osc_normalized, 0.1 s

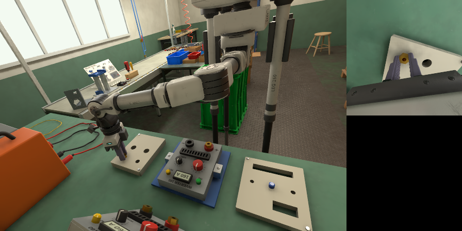R 746 -324 38, 0 0 -100, -84 -54 0, 21. Camera 1027 161 468, -70 -51 -50, -49 85 -17

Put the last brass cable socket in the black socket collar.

[0.001, 0.003, 0.060, 0.000, 0.000, 0.000, 1.00]
